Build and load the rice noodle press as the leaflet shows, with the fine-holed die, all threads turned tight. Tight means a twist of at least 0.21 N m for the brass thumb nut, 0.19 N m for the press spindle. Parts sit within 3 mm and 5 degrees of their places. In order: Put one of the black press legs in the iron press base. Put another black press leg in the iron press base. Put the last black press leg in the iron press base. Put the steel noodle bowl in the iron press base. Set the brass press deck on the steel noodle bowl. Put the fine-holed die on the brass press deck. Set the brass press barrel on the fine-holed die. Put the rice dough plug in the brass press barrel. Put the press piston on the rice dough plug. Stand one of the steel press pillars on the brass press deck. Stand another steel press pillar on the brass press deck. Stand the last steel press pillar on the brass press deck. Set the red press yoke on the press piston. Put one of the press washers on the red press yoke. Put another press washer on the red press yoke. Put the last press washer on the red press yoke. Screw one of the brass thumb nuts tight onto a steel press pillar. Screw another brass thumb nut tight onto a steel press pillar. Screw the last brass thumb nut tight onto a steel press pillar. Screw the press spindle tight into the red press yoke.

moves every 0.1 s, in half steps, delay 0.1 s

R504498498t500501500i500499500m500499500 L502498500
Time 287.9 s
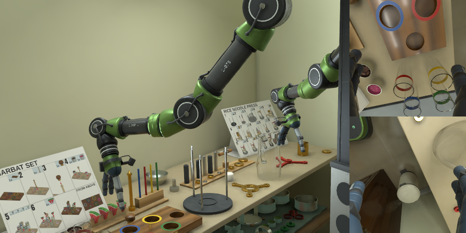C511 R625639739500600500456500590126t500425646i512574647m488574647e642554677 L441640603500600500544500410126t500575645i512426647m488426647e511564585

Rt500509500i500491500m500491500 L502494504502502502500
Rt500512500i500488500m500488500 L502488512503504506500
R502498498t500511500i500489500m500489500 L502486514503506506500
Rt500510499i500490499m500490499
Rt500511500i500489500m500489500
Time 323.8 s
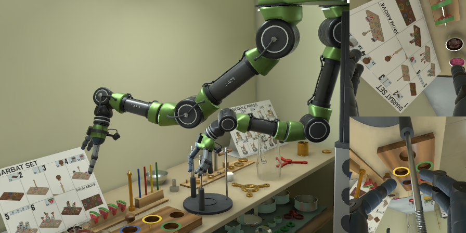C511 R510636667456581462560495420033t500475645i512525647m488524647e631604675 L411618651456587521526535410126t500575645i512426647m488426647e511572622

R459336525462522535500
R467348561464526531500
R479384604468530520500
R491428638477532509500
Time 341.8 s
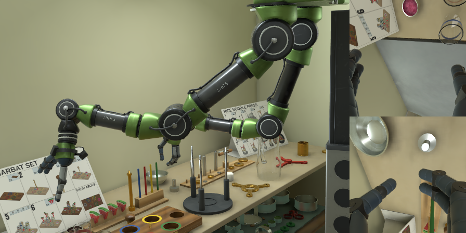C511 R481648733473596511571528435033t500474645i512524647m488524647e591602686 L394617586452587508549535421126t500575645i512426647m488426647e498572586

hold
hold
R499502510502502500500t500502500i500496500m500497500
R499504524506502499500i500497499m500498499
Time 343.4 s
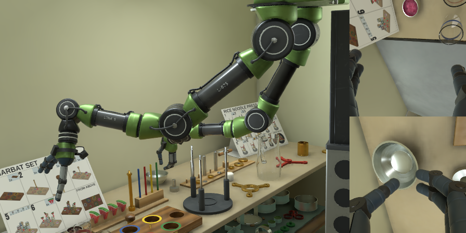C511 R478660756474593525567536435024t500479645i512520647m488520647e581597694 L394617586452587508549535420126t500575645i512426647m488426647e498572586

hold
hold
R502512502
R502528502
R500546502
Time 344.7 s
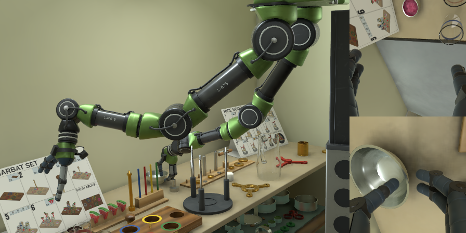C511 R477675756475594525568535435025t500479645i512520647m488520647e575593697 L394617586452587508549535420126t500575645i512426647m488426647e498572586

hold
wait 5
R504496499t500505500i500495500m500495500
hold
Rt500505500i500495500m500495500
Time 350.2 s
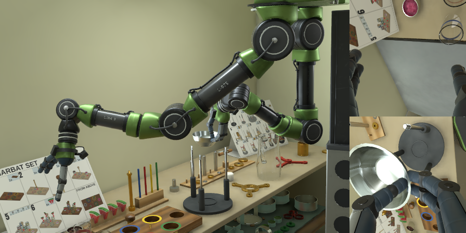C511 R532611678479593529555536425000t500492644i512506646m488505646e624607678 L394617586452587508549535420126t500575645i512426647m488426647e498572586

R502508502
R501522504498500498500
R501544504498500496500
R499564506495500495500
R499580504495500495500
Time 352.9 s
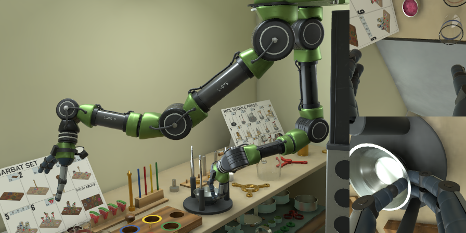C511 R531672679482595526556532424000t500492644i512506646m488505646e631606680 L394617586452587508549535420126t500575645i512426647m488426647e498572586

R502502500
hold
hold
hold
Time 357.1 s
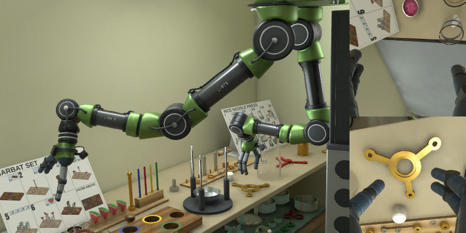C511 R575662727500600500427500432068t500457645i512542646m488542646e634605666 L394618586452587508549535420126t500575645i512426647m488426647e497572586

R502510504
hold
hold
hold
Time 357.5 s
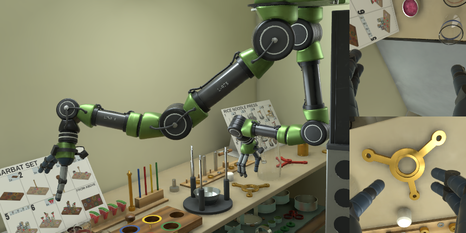C511 R575665729500600500424500435068t500457645i512542646m488542646e632606667 L394617586452587508549535420126t500575645i512426647m488426647e498572586

R502516500
R502532500500498500500
R502550500
R502560502
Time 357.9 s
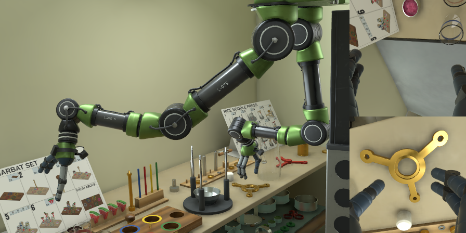C511 R575668729500600500424500435068t500457645i512542646m488542646e632606667 L394617586452587508549535420126t500575645i512426647m488426647e498572586

R502560502
R502556500
R502544500
R502534500
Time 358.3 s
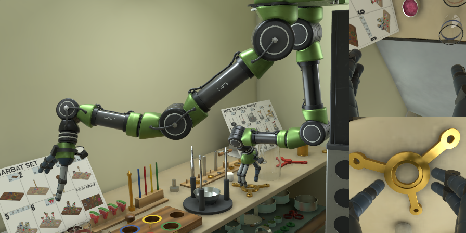C511 R575677729500600500424500435068t500457645i512542646m488542646e631606668 L394617586452587508549535420126t500575645i512426647m488426647e498572586

R502520500
hold
hold
hold
Rt500505500i500495500m500495500
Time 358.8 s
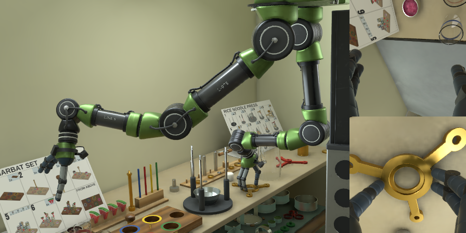C511 R575681729500600500424500435069t500456645i512542646m488542646e631606669 L394617586452587508549535420126t500575645i512426647m488426647e498572586

hold
Rt500505500i500499500m500495500
Rt500505500i500501500m500501500
Rm500501500
Rt500505500
Rt500505500
hold
R502500500t500501500
Rt500506500i500495500m500495500
hold
Ri500495500m500495500
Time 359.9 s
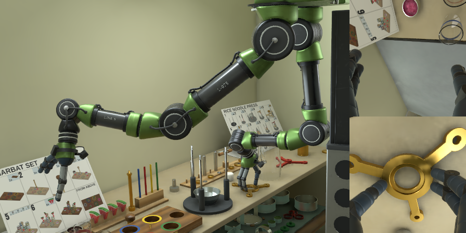C511 R575680729501600500424501435062t500462645i512540646m488540647e631606669 L394617586452587508549535420126t500575645i512426647m488426647e497572586

R502502500t500506500i500495500m500495500
Rm500495499
R502502500t500507499i500494499m500494499
Rt500508499
R502500500t500509499i500494500m500495500
Rt500510499i500493500m500494500
Rt500511498i500492499
R502502500t500512498m500492499
hold
Rt500514497i500490499m500491499
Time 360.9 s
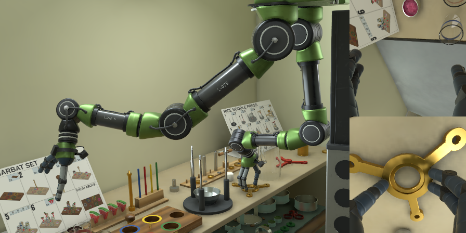C511 R575680729500600500424500435058t500463645i512538647m488537646e631606668 L394617586452587508549535420126t500575645i512426647m488426647e497572586

hold
R502500500t500516497i500489499m500490499
Ri500488498m500489498
Rt500517496i500487498m500488498
Rt500518496i500486498m500487498
R502502500
Rt500520496i500485498m500486498
Rt500521495i500484497m500485498
hold
Rt500523494i500483497m500484497
hold
Rt500524494i500481497m500482497
R500500498t500525493
R500486498500498500500t500526492i500480496m500481496
R498470500500496500500
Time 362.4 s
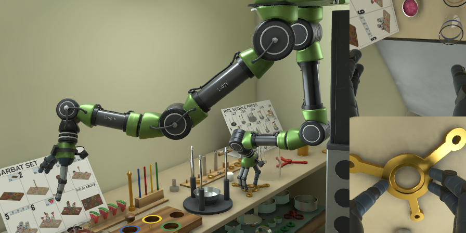C511 R575680729500600500424500435058t500463645i512538647m488537646e631606668 L394617586452587508549535420126t500575645i512426647m488426647e497572586

R481450507500486500500t500527492i500478495m500479496
R457436514500474500500
R424418520500460500500t500529491i500476495m500477495
R396408523500452500500
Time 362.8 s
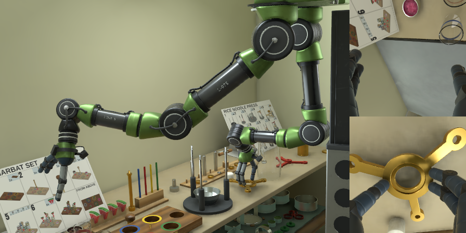C511 R571673730500600499431500428057t500464645i512539647m488538647e631606669 L394617586452587508549535420126t500575645i512426647m488426647e498572586

R376396522500448500500
R367390515500446500500
R366382505500444502500
R368378495500442502500
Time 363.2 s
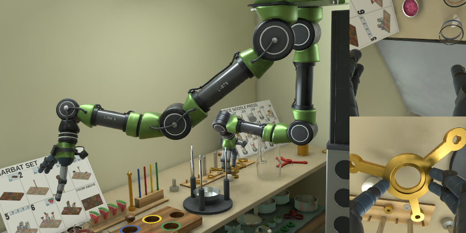C511 R551657733501600499455500411057t500464645i512539647m488538647e621607676 L394617587452587508549535420126t500575645i512426647m488426647e498572586

R375374482500442502500
R379370471500440502500
R387366456500440500500
R394364445500438500500
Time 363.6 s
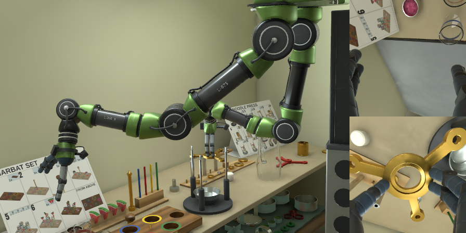C511 R530637731500600500486500401057t500464645i512539647m488538647e607606682 L394617586452587508549535420126t500575645i512426647m488426647e498572586

R403364432500438500500
R411366419498438502500
R423370405498436502500
R434374392498436502500
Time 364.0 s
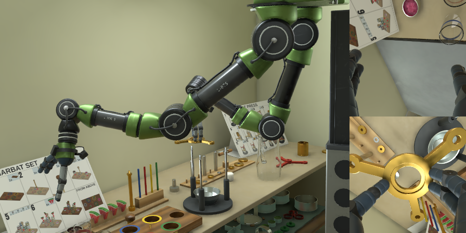C511 R514615719501600500522500402057t500464645i512539647m488538647e592602684 L393618586452587508549535420126t500575645i512426647m488426647e498572586

R446382378500434500500
R456394364500434500500
R471414351500432500500
R486438341498432500500
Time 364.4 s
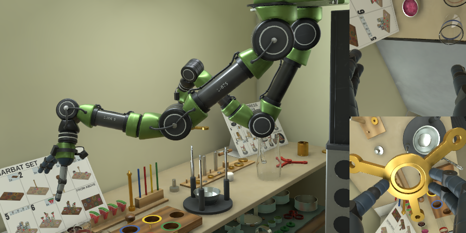C511 R504597699501600501556500417057t500464645i512539647m488538647e580598680 L394618586452587508549535420126t500575645i512426647m488426647e498572586

R502482339498432500500
R511522351498438500500
R516560385498450500500
R515578426498464500500
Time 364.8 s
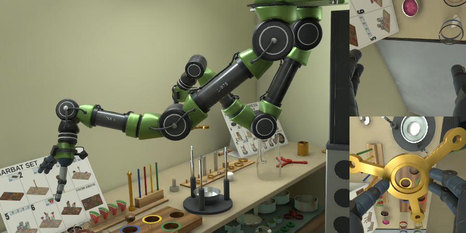C511 R503595674501600501582500443057t500464645i512539647m488538647e579597672 L393618586452587508549535421126t500575645i512426647m488426647e498572586

R511578460498478500500
R508568483498486500500
R505542495
R504520499
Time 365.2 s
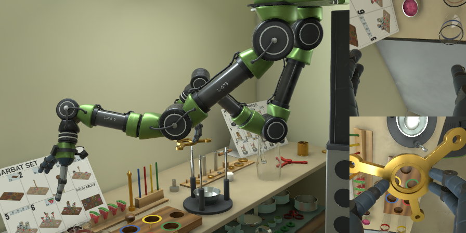C511 R504607666501600501589500455057t500464645i512539647m488538647e588601670 L394617586452587508549535420126t500575645i512426647m488426647e498572586

hold
hold
hold
hold
B499496500
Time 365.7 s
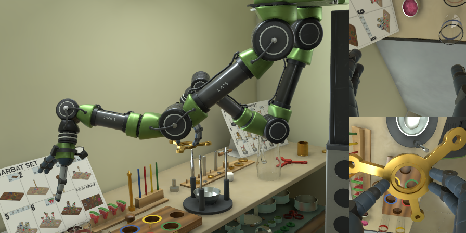C511 R504609666501600500590500456057t500464645i512539647m488538647e590602671 L394618586452587508549535421126t500575645i512426647m488426647e498572586

B496484500
B491469500
B487455500
B485449500
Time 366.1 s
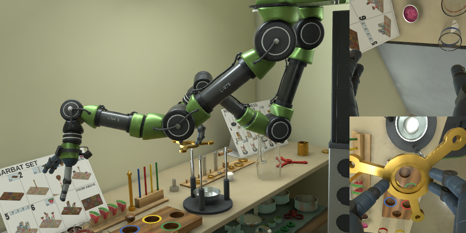C511 R509609671501600501590499456057t500464645i512539647m488538647e595602675 L398619591452587509550535421126t500575645i512426647m488426647e502572591

B486449501
B488457501
R493498491500500500500 B492471500
B497488500
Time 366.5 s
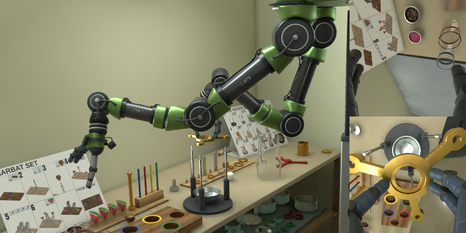C511 R526609689500600500590500456057t500464645i512539647m488538647e609602691 L415616609451587508549535420126t500575645i512426647m488426647e516572606

R490498485
hold
hold
hold
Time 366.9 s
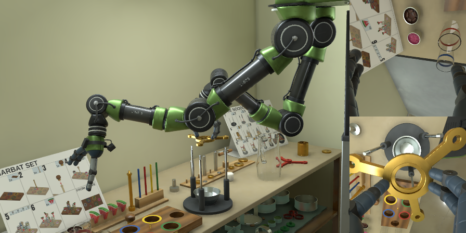C511 R523609687501600500590499456057t500464645i512539647m488538647e610602693 L413619607452587509550535421126t500575645i512426647m488426647e518572608

hold
hold
hold
hold
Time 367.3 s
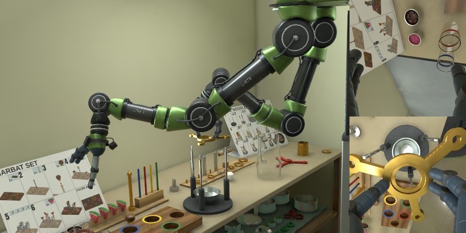C511 R525609689500600500590500456057t500464645i512539647m488538647e611602693 L415617609451587508549535420126t500575645i512426647m488426647e518572608

hold
R502496498
hold
hold
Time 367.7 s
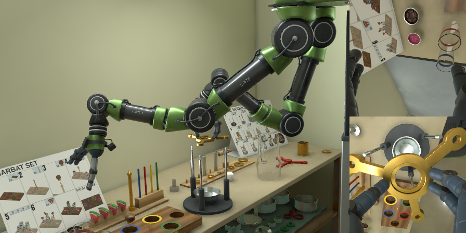C511 R524609688501600500590499456057t500464645i512539647m488538647e611602693 L414618608452587508550535421126t500575645i512426647m488426647e518572608

R505494505
R503496508
R501512506500500502500
R502528504
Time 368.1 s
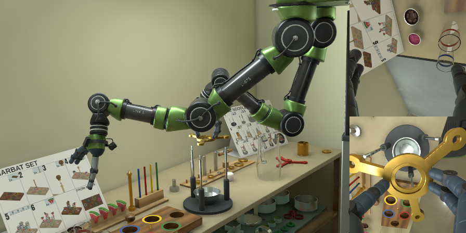C511 R525609689500600500590500456057t500464645i512539647m488538647e611602693 L414617608452587508550535421126t500575645i512426647m488426647e518572608

R504536503
R504532503
R504518501
hold
